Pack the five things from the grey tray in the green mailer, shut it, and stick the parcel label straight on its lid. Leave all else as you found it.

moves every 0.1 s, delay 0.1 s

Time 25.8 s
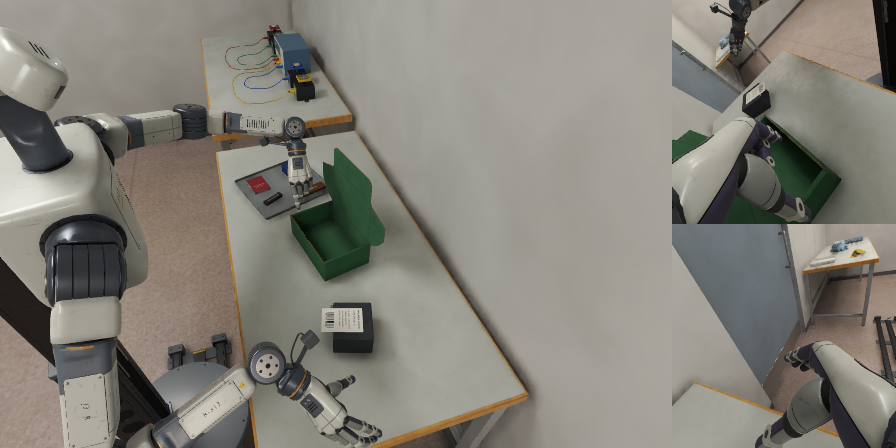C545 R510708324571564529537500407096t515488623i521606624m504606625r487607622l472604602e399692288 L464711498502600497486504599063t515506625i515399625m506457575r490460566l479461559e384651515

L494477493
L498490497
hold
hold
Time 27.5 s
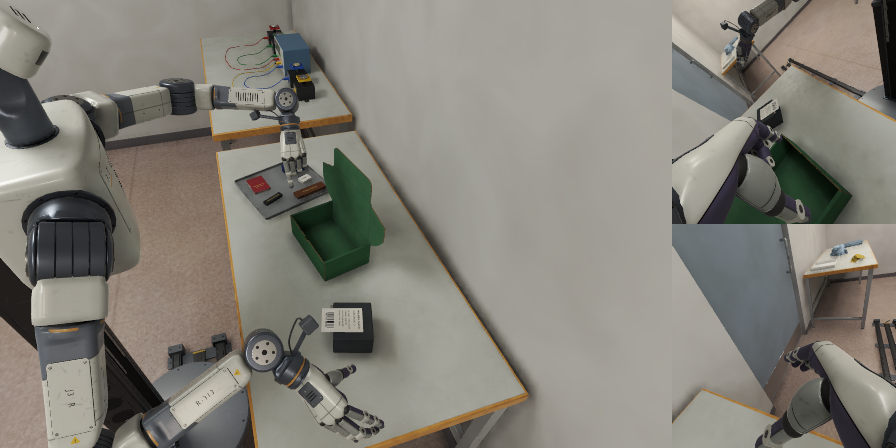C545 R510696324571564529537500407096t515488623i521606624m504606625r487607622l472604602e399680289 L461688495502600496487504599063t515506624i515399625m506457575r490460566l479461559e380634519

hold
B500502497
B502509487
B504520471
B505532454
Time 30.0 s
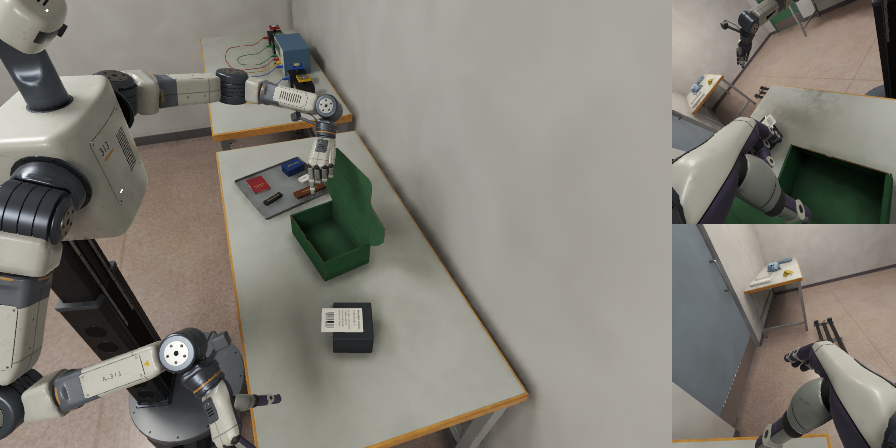C545 R468696308577564501501500400096t515488623i521606624m504606625r487607622l472604602e351680315 L483688485501600496523504597063t515506624i515399625m506457575r490460566l479461559e416634537

L493494502502492504500e493506505
L491493503502489505500e489507508
L489491505503485506500e486507510
L488488508503482507500e484508511
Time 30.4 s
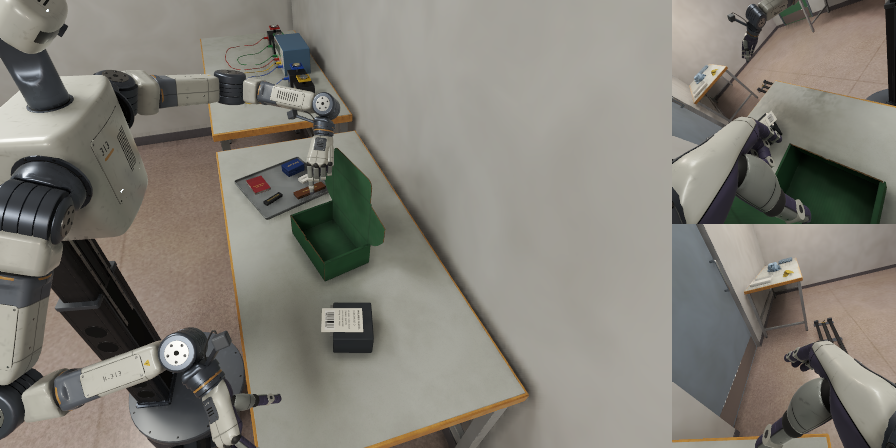C545 R468696308577564501501500400096t515488623i521606624m504606625r487607622l472604602e351680315 L481686486497600497514503599063t515506624i515399625m506457575r490460566l479461559e414636539

L487485510504479507500e482509512
L486482512504476507500e479509514
L485479514505473507500e476508515
L485476516505471507500e474507515
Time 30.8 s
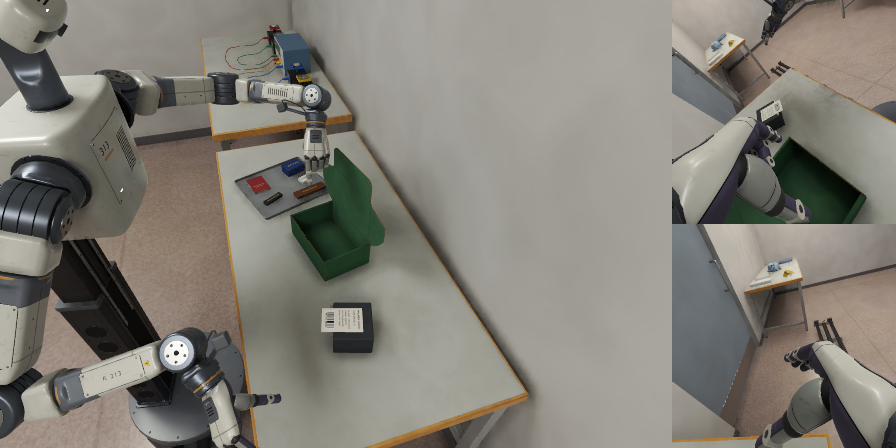C545 R468696308577564501501500400096t515488623i521606624m504606625r487607622l472604602e351680315 L476681489488599500487499599063t515506624i515399625m506457575r490460566l479461559e407639543

L485474519505468506500e473506515
L486472520504465504500e471505515
L486471521504464503500e470503515
L487469521503463501500e471500514
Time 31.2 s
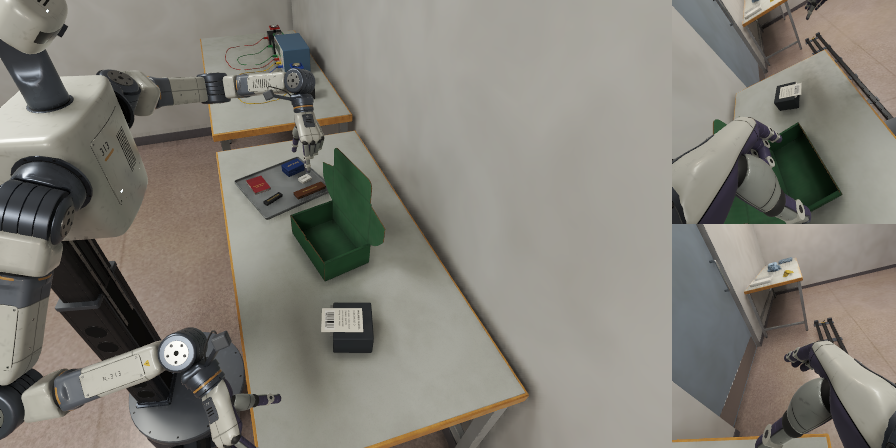C545 R468696308577564501502500400096t515488623i521606624m504606625r487607622l472604602e351680315 L470671496481598500450491586063t515506624i515399625m506457575r490460566l479461559e397641549

L487468521502464500500e472499513
L487467521501464498500e473497512
L488467520500465496500e474496511
L489469518499467495500e476495510
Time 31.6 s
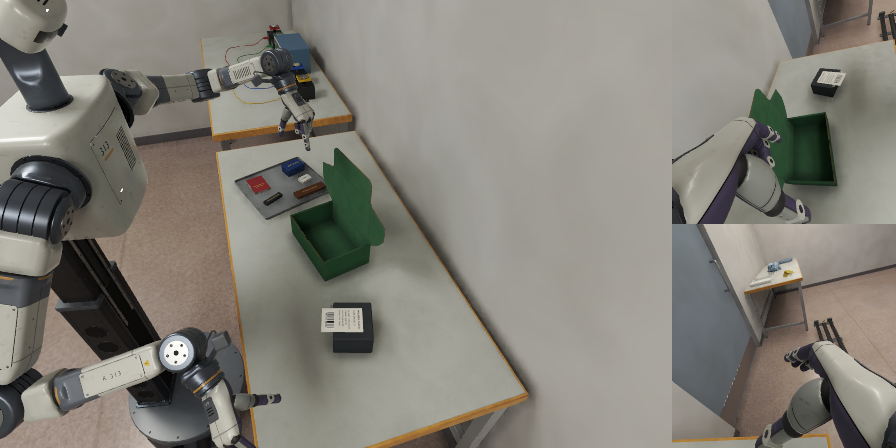C545 R468696308577564501502500400096t515488623i521606624m504606625r487607622l472604602e351680315 L465659503483598494416489553063t515506624i515399625m506457575r490460566l479461559e386641554

L490470515498470494500e480494508
L491472513498474493500e482493507
L492475510498477493500e484494506
L493480508498482494500e487495505
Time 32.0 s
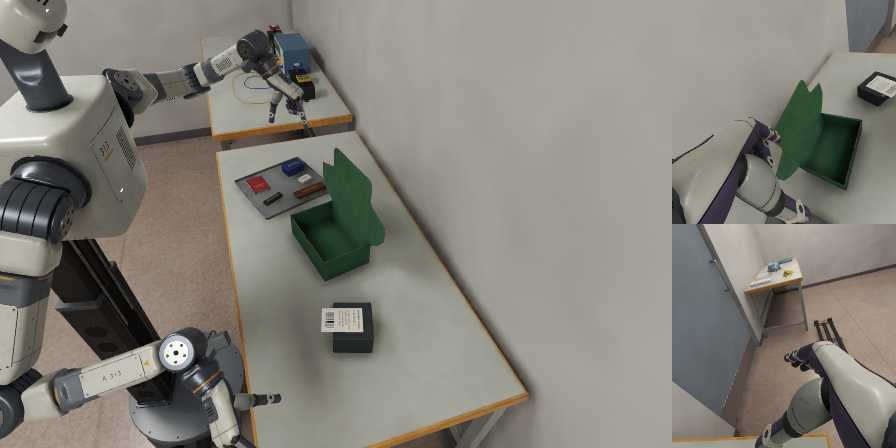C545 R468696308577564501501500400096t515488623i521606624m504606625r487607622l472604602e351680315 L461648509495599487401497516063t515506624i515399625m506457575r490460566l479461559e377639557

L494484506498486495500e489496504
L496488504499490496500e494497502
L498492503499494497500
hold
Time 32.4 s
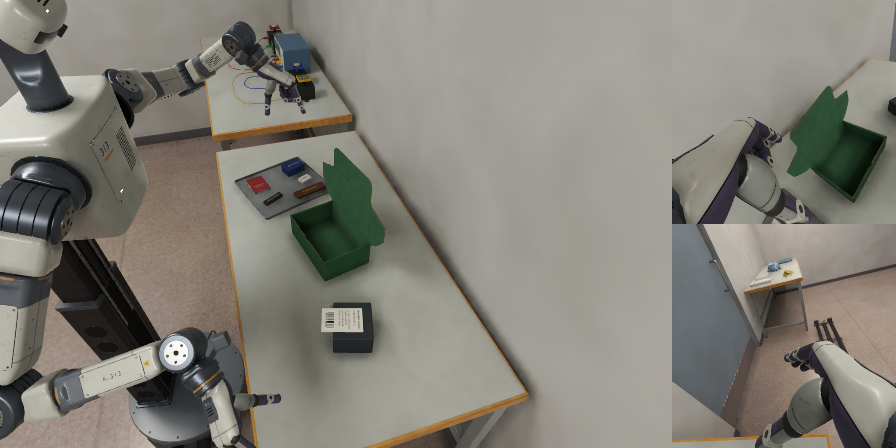C545 R468696308577564501501500400096t515488623i521606624m504606625r487607622l472604602e351680315 L459641512505599485400505496063t515506624i515399625m506457575r490460566l479461559e373637559

hold
hold
L497505503501499501500t500497500i501503500
L494510508501499502500t500492502i501506502m500500499r500500499
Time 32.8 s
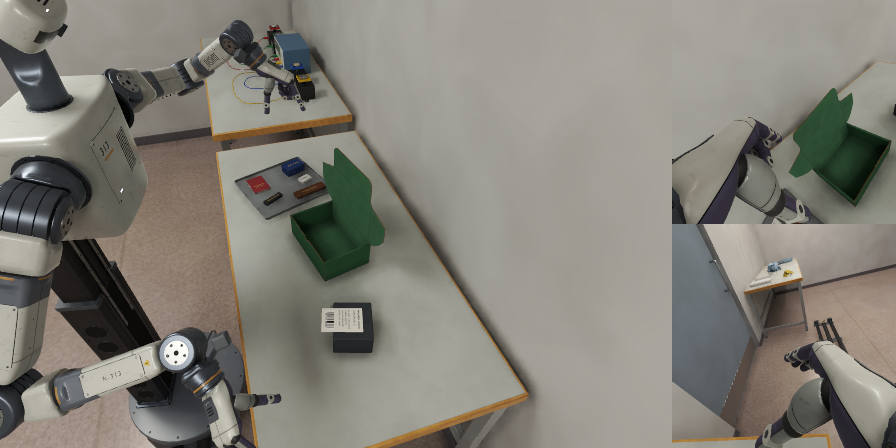C545 R468696308577564501501500400096t515488623i521606624m504606625r487607622l472604602e351680315 L459640512507599485400506493063t515506624i515400625m506457575r490460566l479461559e373637559

L487522517502497504500t500498500i500502500r500500499
L481531526502496507500t500493501i500507501l500500499
L476542532504495511500t499500500i500501500l500501500e462484506
L474547535506494513500t500491501i500508501m500500498r500500498l500500498e469501501
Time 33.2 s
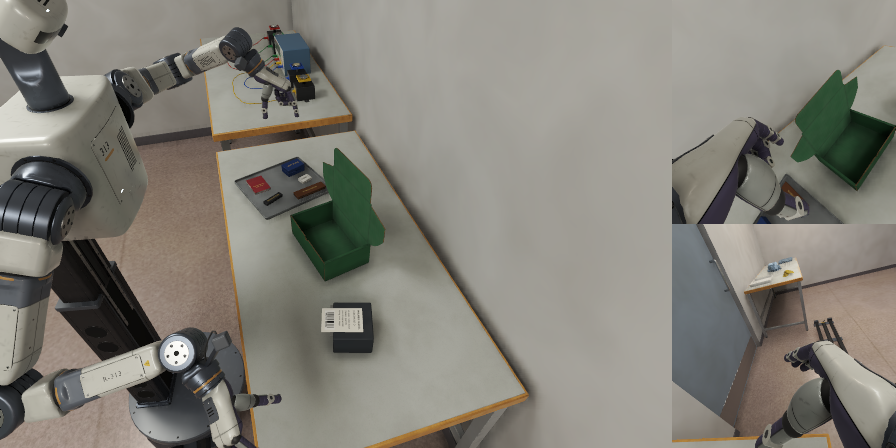C545 R468696308577564501502500400096t515488623i521606624m504606625r487607622l472604602e351680315 L454649519501599487401499489053t515499625i515407627m506457574r490460565l479461559e363632561

L473553537510494512500t500505499i500496499m500500501r500500501l500500501e475529493
L472557537513494509500m500500501e472539488
L471559537515494505500
L471559535516495501500
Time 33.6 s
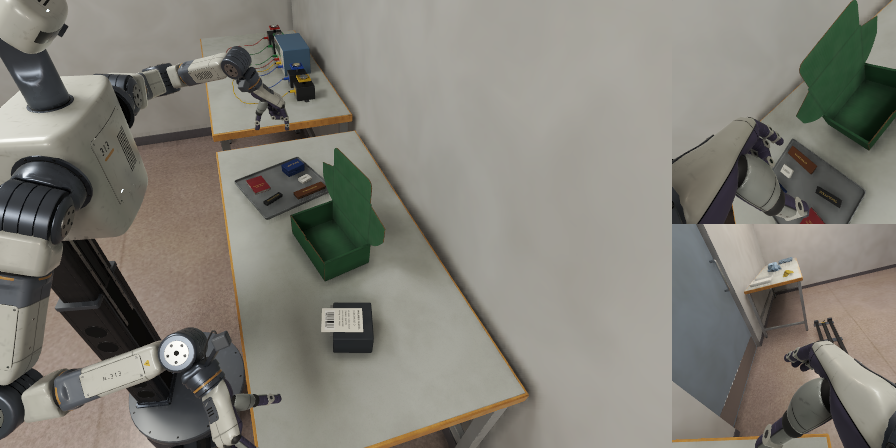C545 R468696308577564501502500400096t515488623i521606624m504606625r487607622l472604602e351680315 L443669533488599499403488481057t515502625i515404626m506457574r490460566l478461560e352639559

L470560535515495498500
L470562534514495497500
L471563532512494496500
L473563531511493496500
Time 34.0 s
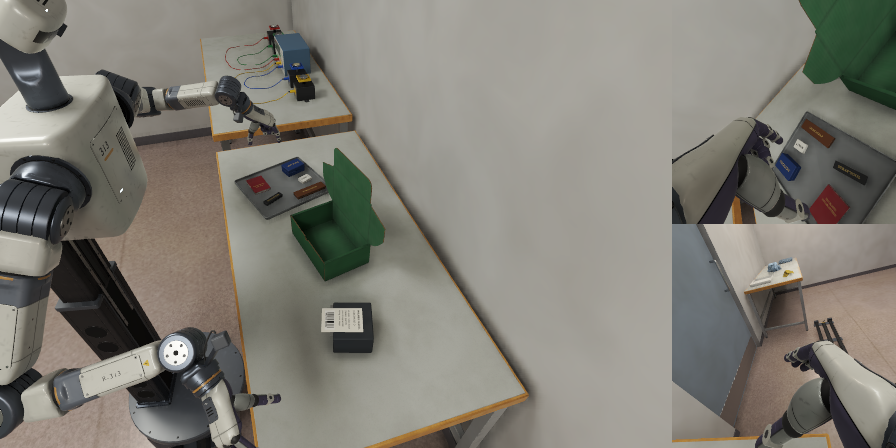C545 R468696308577564501502500400096t515488623i521606624m504606625r487607622l472604602e351680315 L432691547489598516404494473059t515504624i515403626m506457574r490460566l478461560e336654550

L474564530511491498500e468523469
L475565529511489500500e479523471
L478565525511487503500e492526473
L482566522510486504500
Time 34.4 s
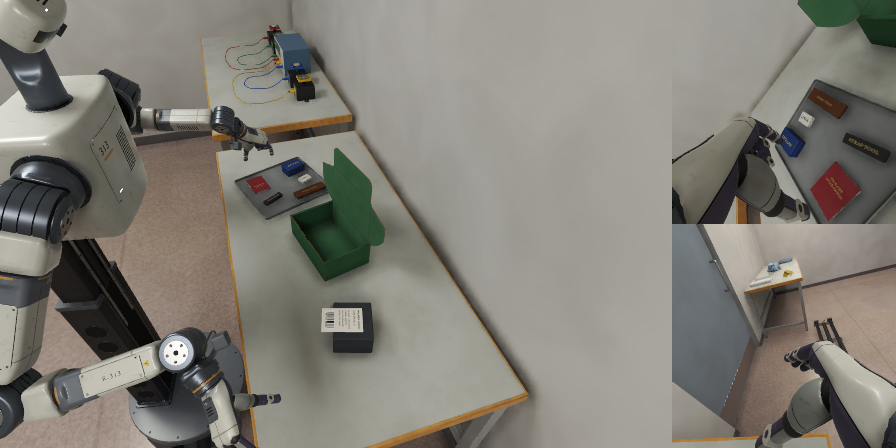C545 R468696308577564501501500400096t515488623i521606624m504606625r487607622l472604602e351679315 L422714559488595528408500461059t515504624i515403626m506457574r490460566l478461560e323663538

L487562518509489505500
L491556513506492504500
L494542508504495503500
L497526504
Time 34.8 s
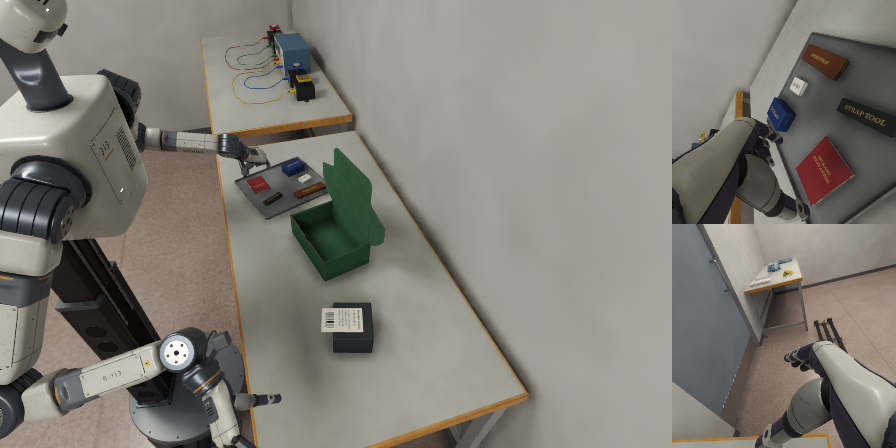C545 R468696308577564501501500400096t515488623i521606624m504606625r487607622l472604602e351679315 L417737566478591535414500448059t515504624i515403626m506457574r490460566l478461560e325674529

L499512502
hold
hold
hold
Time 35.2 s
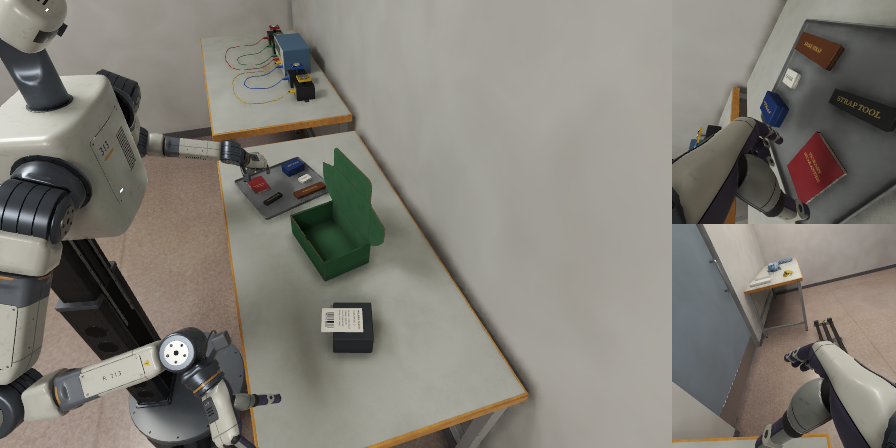C545 R468696308577564501501500400096t515488623i521606624m504606625r487607622l472604602e351679315 L416742567477591536415500447059t515504624i515403626m506457574r490460566l478461560e326677526

L499505500
L499510500
L498518500
L499521500
L498521501
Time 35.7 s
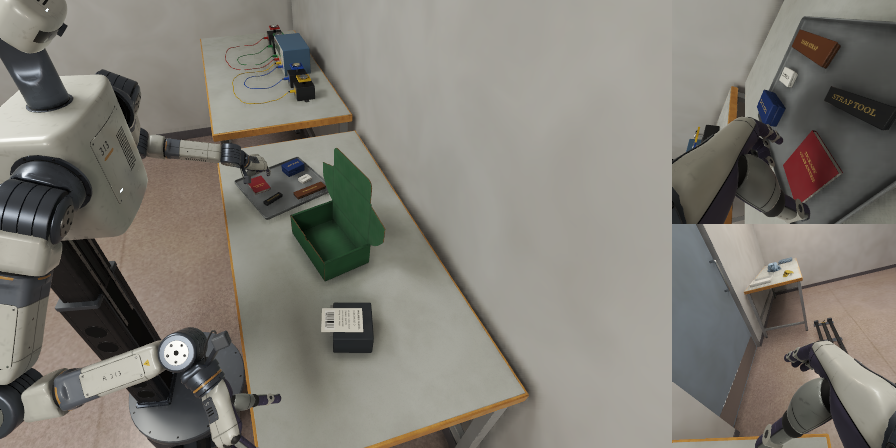C545 R468696308577564501501500400096t515488623i521606624m504606625r487607622l472604602e351679315 L416745567477591536415500447059t515504624i515403626m506457574r490460566l478461560e327678525

L499517501
L499512501
L499508501
hold
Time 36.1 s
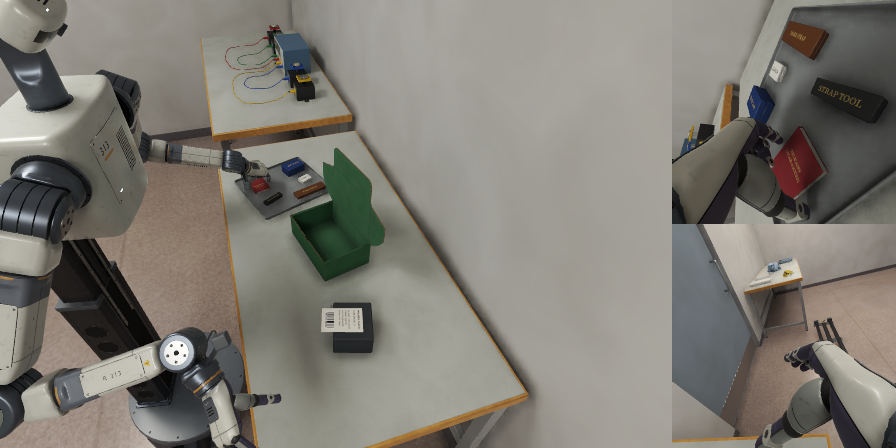C545 R468696308577564501501500400096t515488623i521606624m504606625r487607622l472604602e351679315 L415752567477591536415499447059t515504624i515403626m506457574r490460566l478461560e328680523

hold
L500500500
Lt500488500i500511500
hold
Lt500490500i500510500
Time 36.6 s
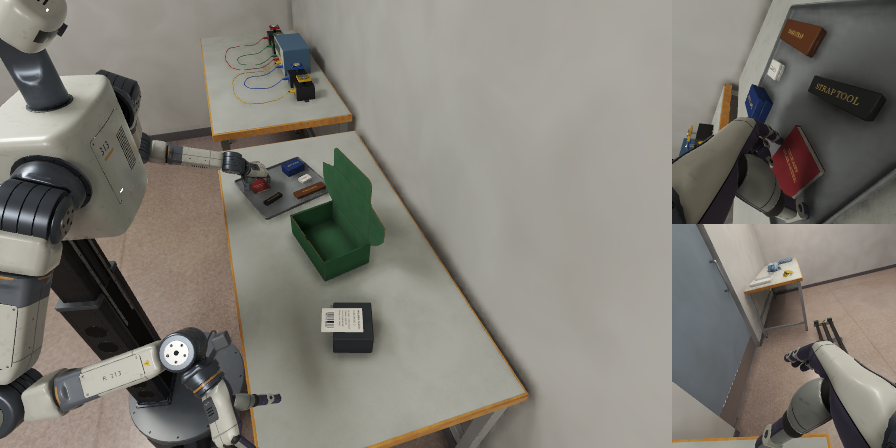C545 R468696308577564501501500400096t515488623i521606624m504606625r487607622l472604602e351679315 L415753567477591536415500447055t515501625i515406626m506457574r490460566l478461560e328680522

Lt500498500i500503500r500500499l501500499
Lt501492500i501509500m500500497r500500497l501500498
Lt501485500i501516500l501500497
Lt501484500m500500497r500500497
Lt501482499i502518499m500500497r500500497l501500497
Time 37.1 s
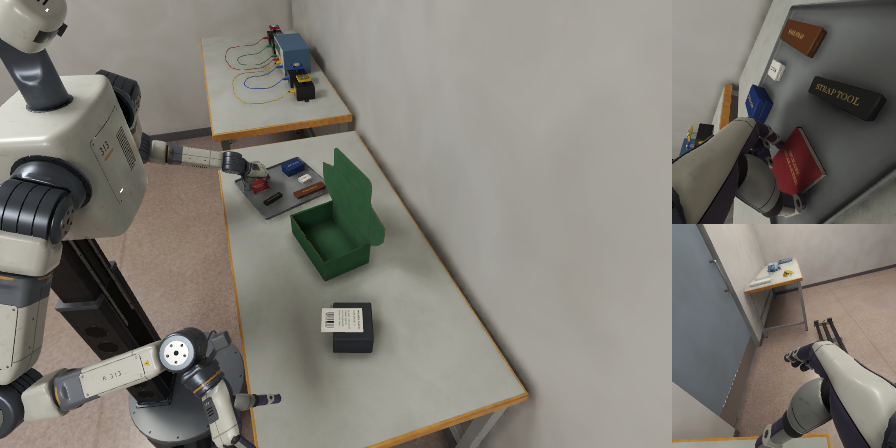C545 R468696308577564501501500400096t515488623i521606624m504606625r487607622l472604602e351679315 L415753567478591536415500447044t515494625i515413626m506457572r490460564l479461558e328680522

Lm500500497r500500497
Lm500500497r500500497l500500498
Lm500500497r500500497l500500498
hold
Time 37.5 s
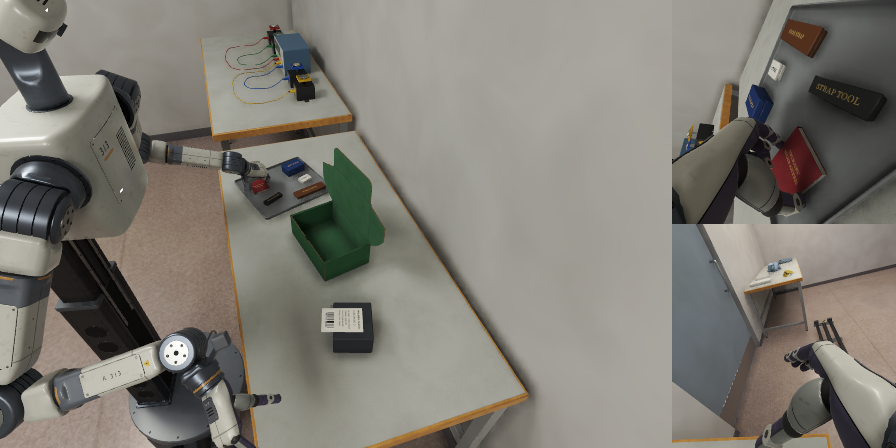C545 R468696308577564501501500400096t515488623i521606624m504606625r487607622l472604602e351679315 L415752567478591536415500447043t515493625i515413626m506457567r490460560l479461554e328680522

L500498500i501517499m500500497r500499498l500499498
L500493500
L501482499e496493509
L503471497m500499498r499499499l500499499e494490511
L509460492499501500500e496488513
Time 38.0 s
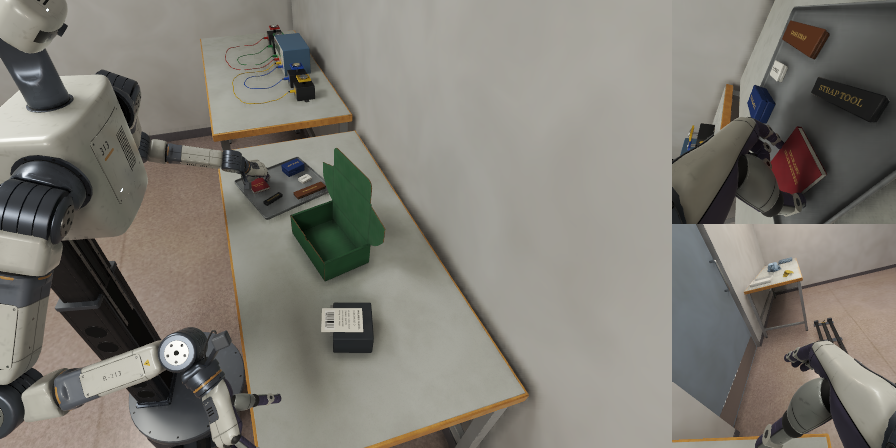C545 R468696308577564501501500400096t515488623i521606624m504606625r487607622l472604602e351680315 L415750567477591536415500447043t515493625i515413626m506457564r490460558l479460552e328679523

L515454486499502499500e501490513
L526454478497503499500m500499500r500499499l500499499
L535458471496504499500
L544467464494505500500
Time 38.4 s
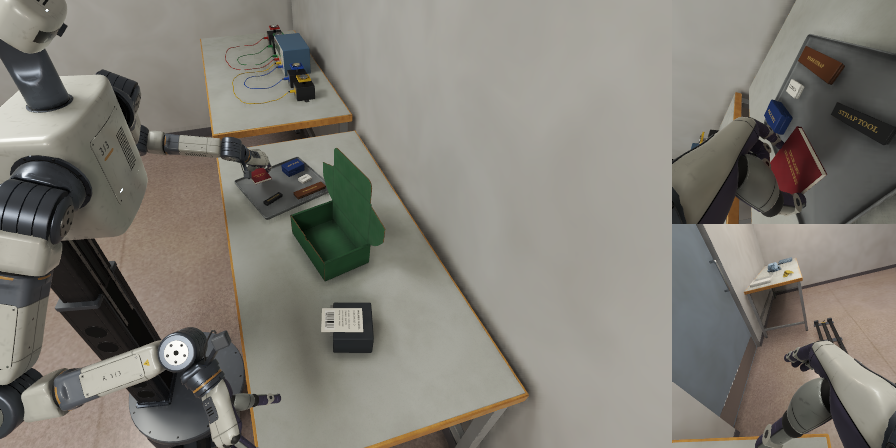C545 R468696308577564501501500400096t515488623i521606624m504606625r487607622l472604602e351680315 L420734562479591535414500449044t515493625i515413626m506455563r490459557l478458552e328676528

L548475459494506501500
L549482454493505502500
L549486451493504503500
L548490449494503504500
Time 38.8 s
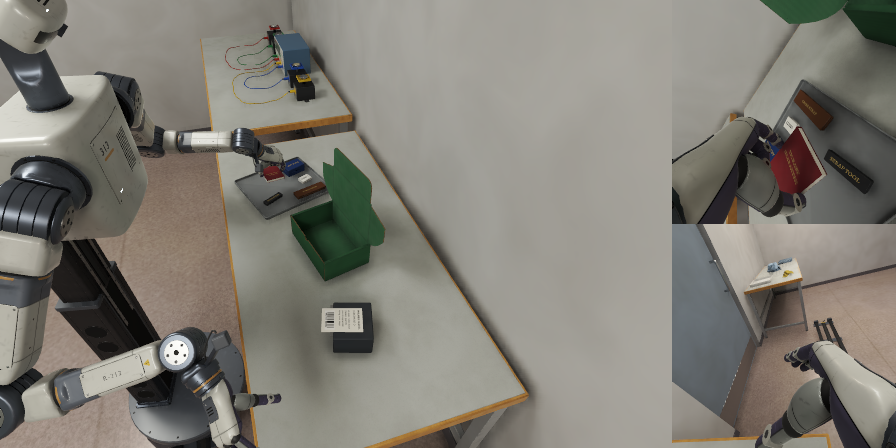C545 R468696308577564501501500400096t515488623i521606624m504606625r487607622l472604602e351680315 L438724547481594529411496455044t515493625i515413626m506455563r490458556l478458551e342680530

L547493448495503505500
L546496446498503505500
L545498445500503504500
L543500444505503503500
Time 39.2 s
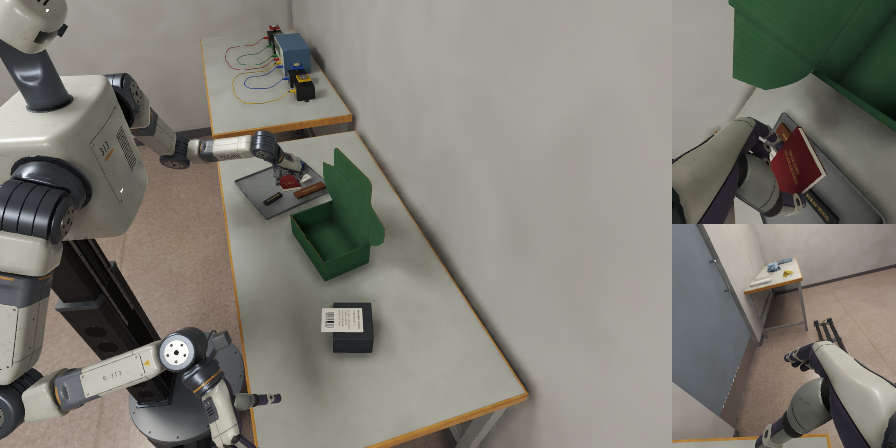C545 R468696308577564501501500400096t515488623i521606624m504606625r487607622l472604602e351680315 L455721528476594524410487459044t515493625i515413626m506455563r490458556l478458551e365686522

L543502443508502501500
L541505443511501498500
L539509446511499495500
L533513452508496494500
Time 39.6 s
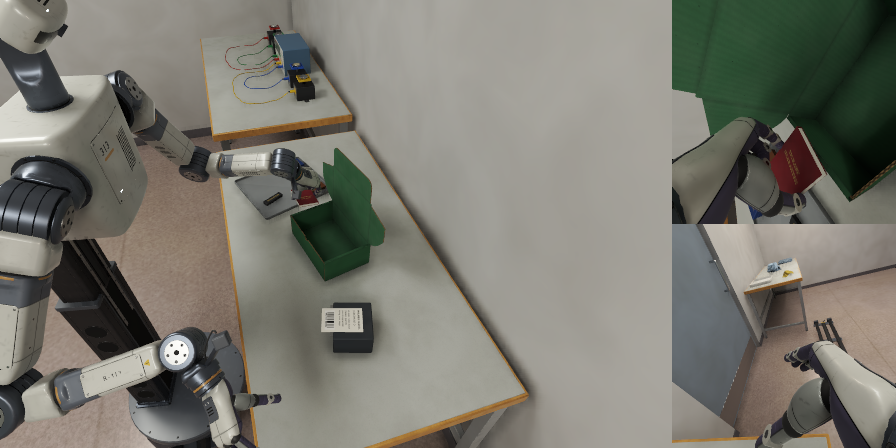C545 R468696308577564501501500400096t515488623i521606624m504606625r487607622l472604602e351680315 L472721507475591533409489461044t515493625i515413626m506455563r490458556l478458551e384689508

L526516461504494494500
L517514474501493494500
L510511485499495496500
L503506495499497498500e504499496
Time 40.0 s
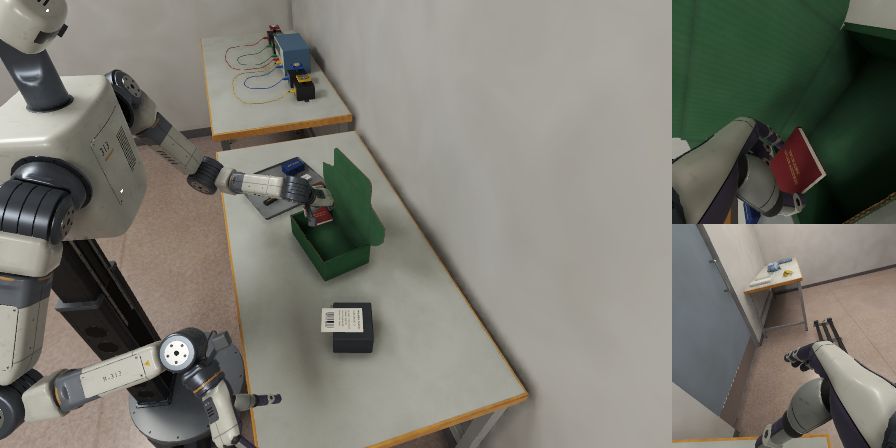C545 R468696308577564501501500400096t515488623i521606624m504606625r487607622l472604602e351680315 L483726492479590539411499454044t515493625i515413626m506455563r490458556l478458551e394689494

hold
L500500500
hold
hold
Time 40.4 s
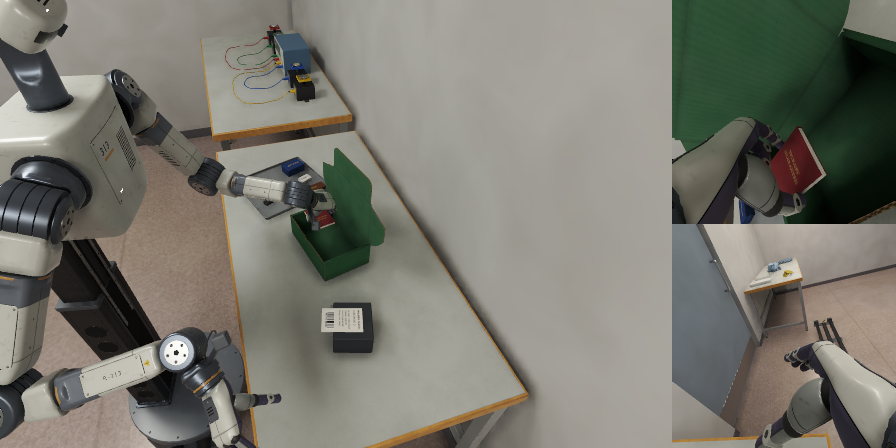C545 R468696308577564501501500400096t515488623i521606624m504606625r487607622l472604602e351680315 L484728490479590537412500452044t515493625i515413626m506455563r490458556l478458551e395689493

hold
L500507500
L500517501
L500530500
L500539500
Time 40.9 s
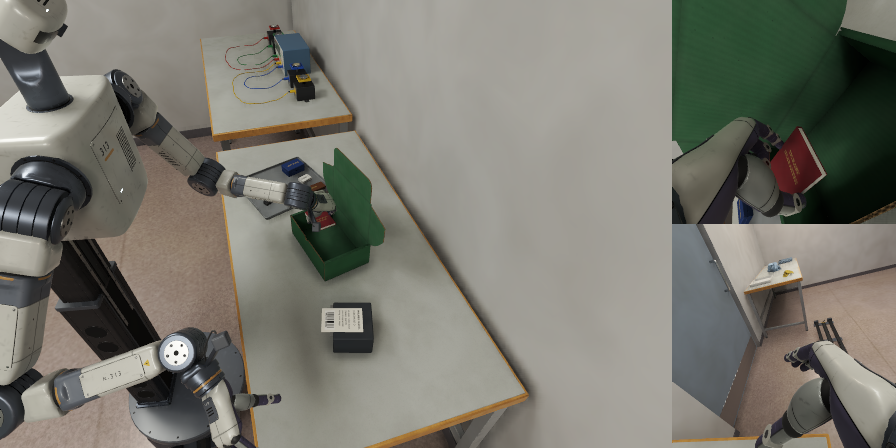C545 R468696308577564501501500400096t515488623i521606624m504606625r487607622l472604602e351680315 L484730490479590537412500452044t515493625i515413626m506455563r490458556l478458551e395689493

L500543500
L500541500
L500533500
L500525499
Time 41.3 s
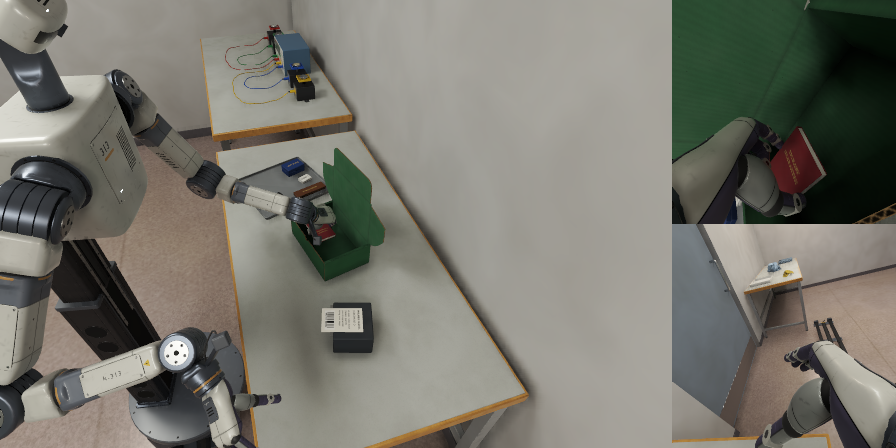C545 R468696308577564501501500400096t515488623i521606624m504606625r487607622l472604602e351680315 L484745491479590537412500452044t515493625i515413626m506455563r490458556l478458551e395690490

L500516500
L500510500t501487499i500513499r500499500
L500504501t500496500i500504500
Lt500501500i500499500r500501500
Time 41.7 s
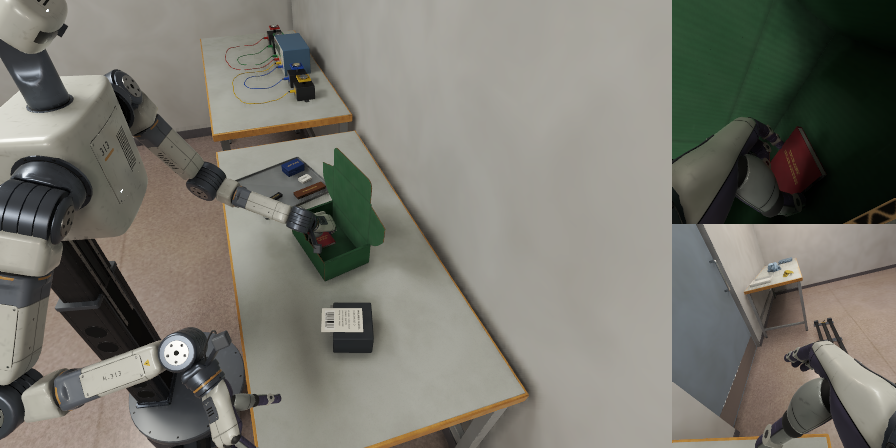C545 R468696308577564501501500400096t515488623i521606624m504606625r487607622l472604602e351680315 L484753490479590537412500452044t515493625i515414626m506455563r490458556l478458551e395690488

Lt501503500i501497500r500501500
Lt501505500i501495500
Lt501506500i501493500m500501505r500500503l501502502
Lt500507500i500493500m500500506r500501504l500501503
Lt500506500i500494500m500500506r500501507l501502506
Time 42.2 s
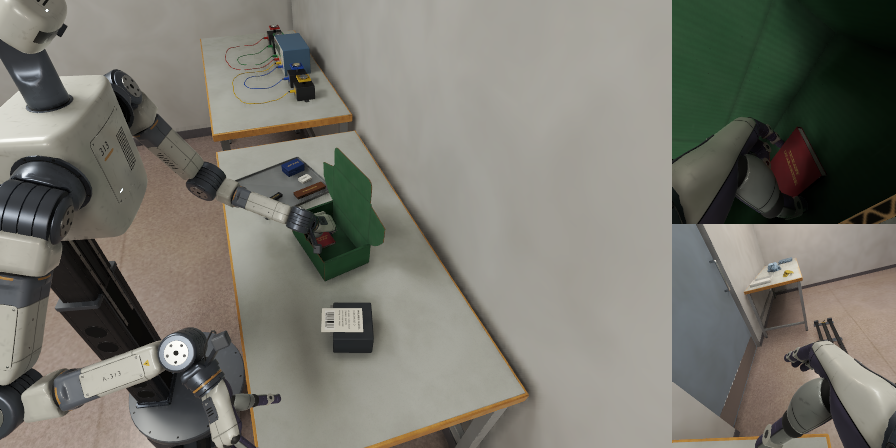C545 R468696308577564501501500400096t515488623i521606624m504606625r487607622l472604602e351680315 L484753490480591537412500452052t515498625i515408626m506455564r490459557l478459551e395690488

L500501500m500500505l500501504
Lt500499500m500501505r500500504
Lt500499500r500500503l500501503
Lt501492501i501508501m500501501r500500501l501500502
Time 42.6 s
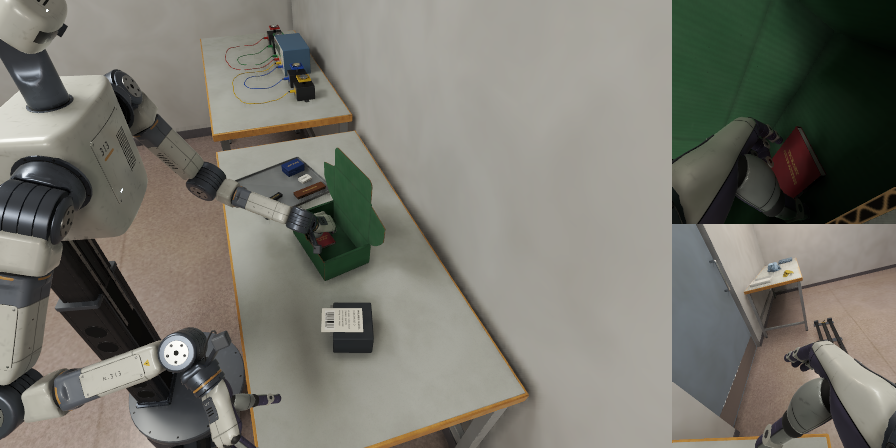C545 R468696308577564501501500400096t515488623i521606624m504606625r487607622l472604602e351680315 L484753491479590537412500452060t515504625i515402625m506456572r490460564l478460557e395690488

Lt501485502i501516502m500500497r500500497l501499498
Lt501482501i501519501r500500497l501499497
L499499500t501486500i501515500m500500497r500500497
L499496500m500500497r500500497l500500498
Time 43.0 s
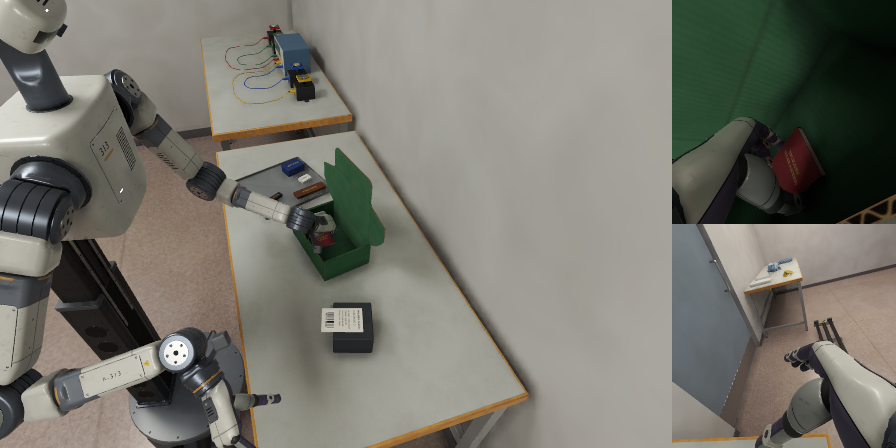C545 R468696308577564501501500400096t515488623i521606624m504606625r487607622l472604602e351680315 L484753490480591537412500452045t514494626i515412627m506456571r490460563l479460556e395690488

L500485501t501493500i501508500m500500497l500500498
L500470501500501500500t500498500i500502500m500500497r500500497l500500498
L498458505501505501500t499506499i499494499m500500497r500499498l500499498e494499519
L495451509501512503500m501500500r500499500l500500501
